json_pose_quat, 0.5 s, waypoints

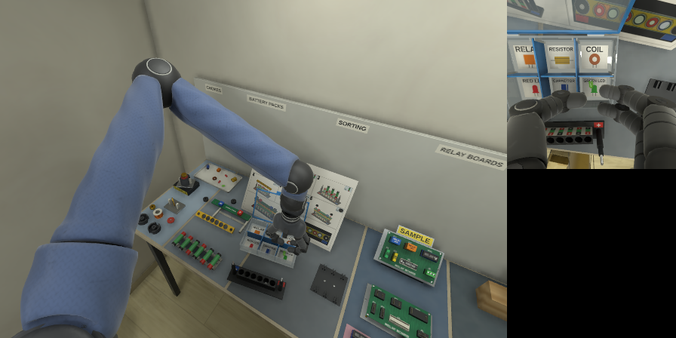R 97 -808 71, 1 -3 -100, -94 -35 0, 17, tips 0 -19 159, 15 21 161, -15 20 161. Base. Camera -146 -382 845, 53 -54 -65, -71 -70 1
{"arm": {"position": [0.097, -0.808, 0.071], "rotation": [0.012, 0.822, -0.570, 0.014], "gripper": 0.017, "thumb": [0.000, -0.019, 0.159], "index": [0.015, 0.021, 0.161], "middle": [-0.015, 0.020, 0.161]}, "base": [0.000, 0.000, 0.000]}

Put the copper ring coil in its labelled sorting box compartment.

{"arm": {"position": [0.221, -0.808, 0.112], "rotation": [0.069, 0.693, -0.706, 0.132], "gripper": 0.014, "thumb": [0.000, -0.018, 0.159], "index": [0.015, 0.018, 0.161], "middle": [-0.015, 0.018, 0.160]}, "base": [0.000, 0.000, -0.001]}
